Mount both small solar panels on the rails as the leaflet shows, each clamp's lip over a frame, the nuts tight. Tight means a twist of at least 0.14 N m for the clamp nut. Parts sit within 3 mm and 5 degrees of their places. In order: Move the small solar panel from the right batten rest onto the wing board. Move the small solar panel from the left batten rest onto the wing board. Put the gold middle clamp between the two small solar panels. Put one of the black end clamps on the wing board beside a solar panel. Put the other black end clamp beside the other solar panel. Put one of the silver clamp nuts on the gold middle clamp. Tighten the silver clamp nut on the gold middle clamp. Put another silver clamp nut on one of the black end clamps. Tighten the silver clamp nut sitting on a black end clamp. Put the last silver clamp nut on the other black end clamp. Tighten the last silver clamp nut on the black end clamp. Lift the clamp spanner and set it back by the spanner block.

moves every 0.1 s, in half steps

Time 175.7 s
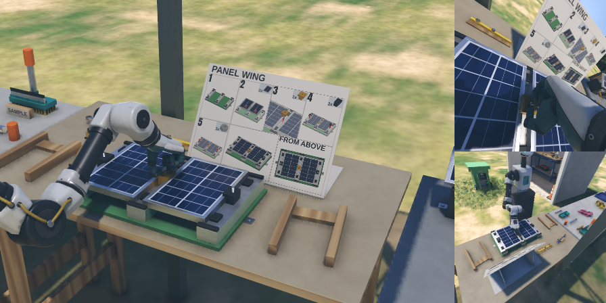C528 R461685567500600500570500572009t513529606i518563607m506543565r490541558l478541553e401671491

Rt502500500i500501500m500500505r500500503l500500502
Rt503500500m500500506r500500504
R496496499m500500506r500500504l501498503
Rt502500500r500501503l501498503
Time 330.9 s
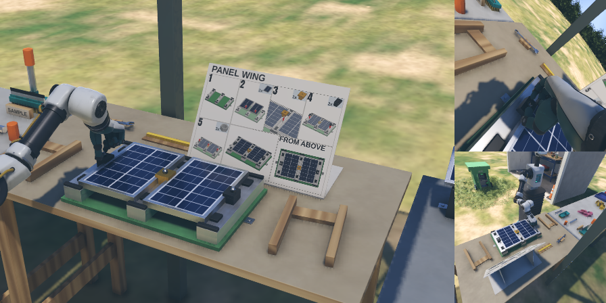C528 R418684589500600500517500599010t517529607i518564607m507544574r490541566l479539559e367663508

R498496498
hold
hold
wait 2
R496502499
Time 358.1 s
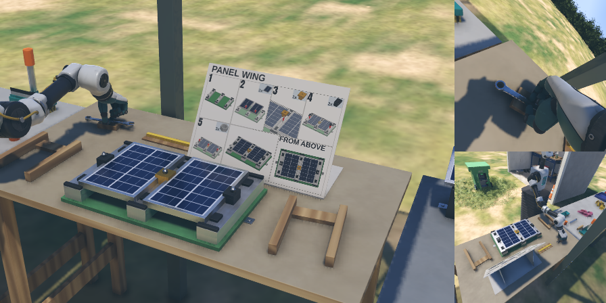C528 R406699673500600500530500596002t517534607i518559608m507544574r490540566l479539560e358655582

Rt501502498i501495498m500500499r500500499l500500499
R498500498m500500497r500500497l500500498
Rl500500497
Rt500503499m500500497r500500497
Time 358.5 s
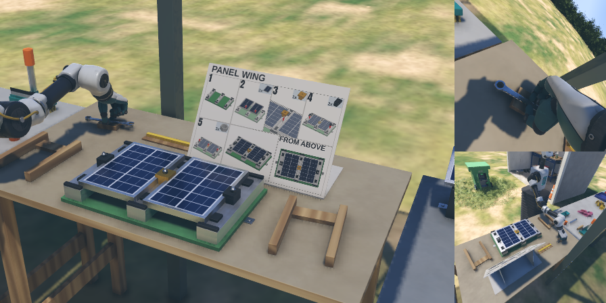C528 R407699673500600500530500596002t518534606i519558607m507544571r490540563l479539557e358655582

R496498497m500500498r500501498l500501498
Rm500500498
hold
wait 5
R496490497
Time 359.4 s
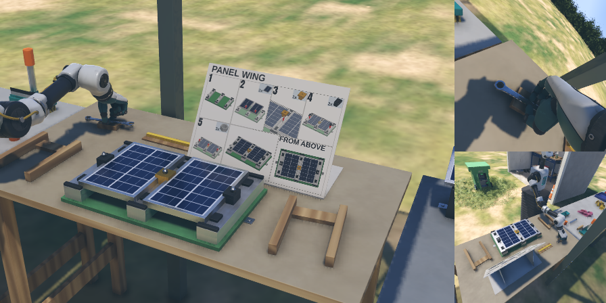C528 R407699673500600500530500596002t518534606i519558607m507544569r490541562l478540556e358655582

R496482497
R498472498
R498466498t501505498i501495498m500500499r500501499l501500499
R498448500
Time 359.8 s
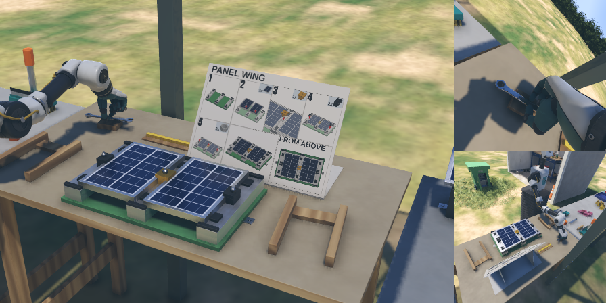C528 R406695673500600500530500596002t518534606i519558608m507544568r490541561l479540555e358655582

R498436500t500506497i501494497m500500498r500501498l500500498
R498448500t500507497i501493497m500500498r499500498
R496476497
Rt500508496i501492496m500500498r500501498l500501499
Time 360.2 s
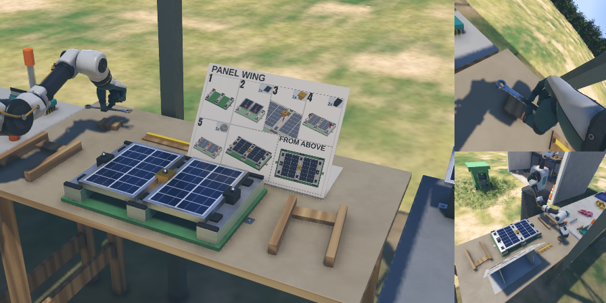C528 R406688673500600500530500595002t518534607i519558608m507544566r490541559l478540554e359654583

Rt500509495i501491495r500501498l500501498
Rt500510495m500501498r500501498
hold
hold
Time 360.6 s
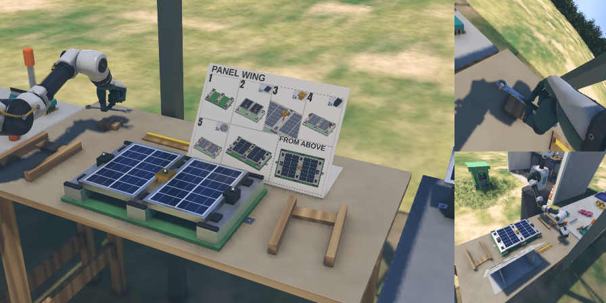C528 R406688673500600500530500596002t518534607i518558608m507545564r490542557l478541552e359654583

hold
Ri502490494m500500499r500501499l500500499
R496494499
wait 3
R498468498
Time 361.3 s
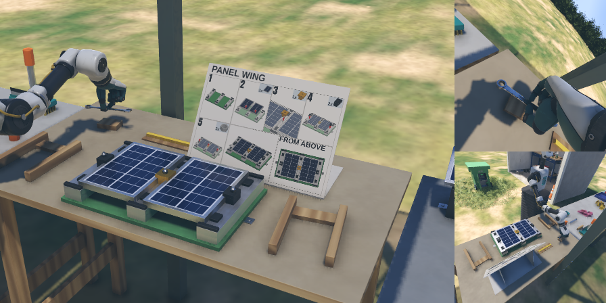C528 R406688673500600500530500596002t518534607i518558609m507545563r490543556l478541551e359654583

R497440495
R491416482504498499500
R479422464506498501500
R467448438510496502500
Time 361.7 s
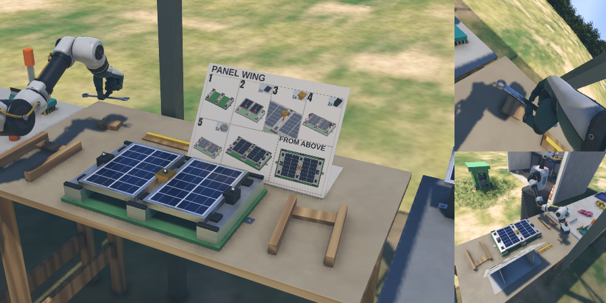C528 R405677672500600502529498596002t518534607i518558609m507545563r490543556l478541551e361654581

R458478420512496502500
R452500409514494502500
R451502411514494504500
R459502427512496504500
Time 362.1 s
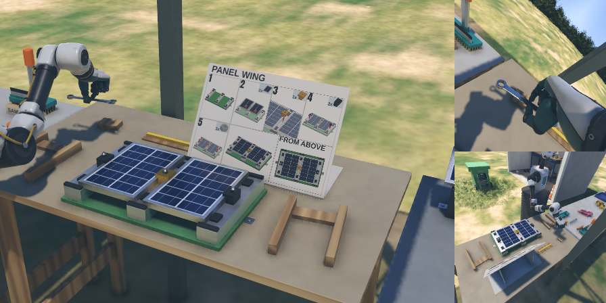C528 R396673655499599512526489596002t518534607i518558609m507545563r490543556l478541551e366667561

R468502446510496504500
R478500470
R490498488
hold
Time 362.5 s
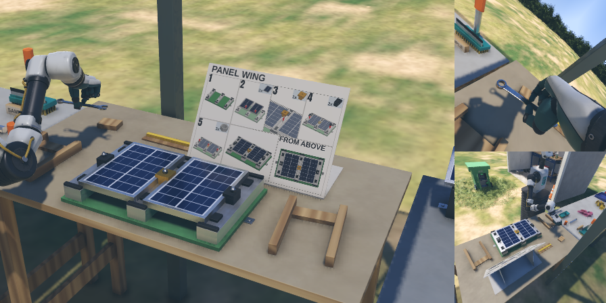C528 R392673648498599516524485596002t518534607i518558609m507545563r490543556l478541551e369670550

hold
hold
hold
B495503491
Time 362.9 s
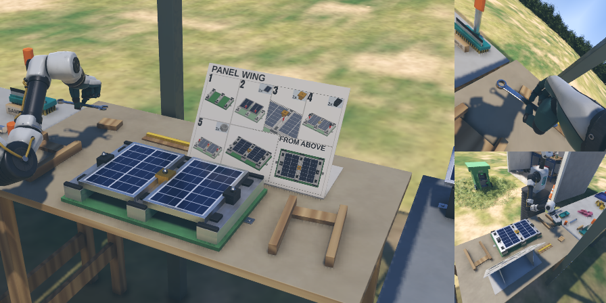C528 R392673648497599516524485596002t518534607i518558609m507545563r490543556l478541551e369670550

B486510474
B477517456
Rt499509495i502490493m500500499 B470523444
B466525437
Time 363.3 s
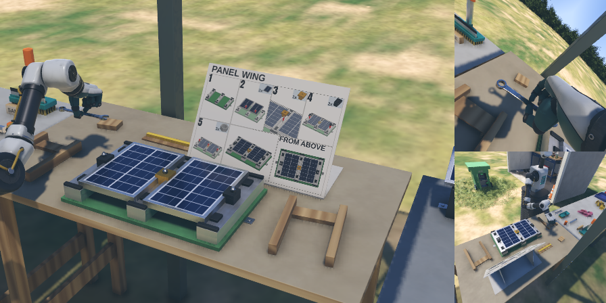C528 R397674628499599516535486593002t518534607i518558608m507545563r490543556l478541551e363670533

B467524439
B472521447
B481514463
B492506483
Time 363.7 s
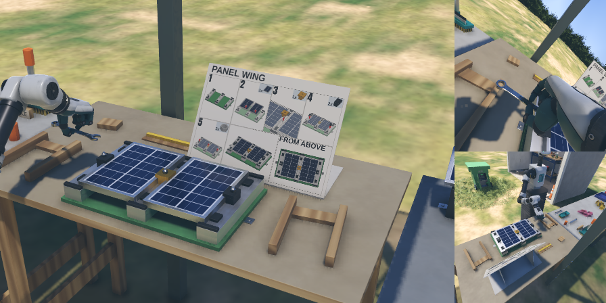C528 R398673599502599517548485586002t518534607i518558608m507545562r490543556l478541551e351669511

hold
hold
hold
hold
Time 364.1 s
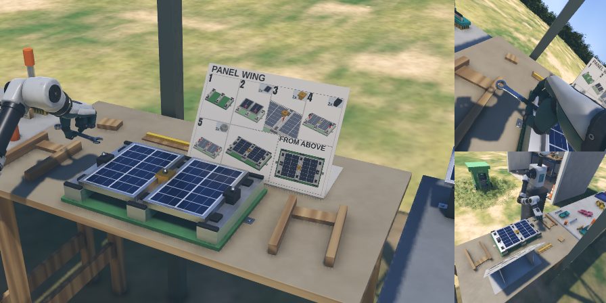C528 R400674599501599516549486586002t518534607i518558608m507545562r490543556l478541551e351669510

hold
hold
hold
hold
